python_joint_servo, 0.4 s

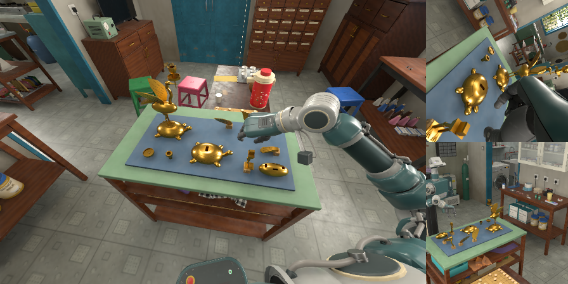R joints 19 67 -7 129 85 -67 -38, 449 -200 194, 39 -4 -92, 29 95 8, 20, tips 15 22 124, 15 71 125, 6 43 74, -10 40 66, -21 39 60. Torso joints 648. Base. Camera 129 -18 586, 64 -11 -76, -18 -98 0
arm.servo_j([0.336, 1.169, -0.128, 2.253, 1.479, -1.169, -0.655])
arm.gripper.move(0.020)
arm.move_thumb(0.015, 0.022, 0.124)
arm.move_index(0.015, 0.071, 0.125)
arm.move_middle(0.006, 0.043, 0.074)
arm.move_ring(-0.010, 0.040, 0.066)
arm.move_little(-0.021, 0.039, 0.060)
torso.move(0.648)
base.move(0.000, 0.000, 0.000)

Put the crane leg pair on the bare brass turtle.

arm.servo_j([0.330, 1.131, -0.114, 2.247, 1.478, -1.324, -0.580])
arm.move_thumb(0.015, 0.022, 0.125)
arm.move_index(0.015, 0.072, 0.125)
torso.move(0.647)
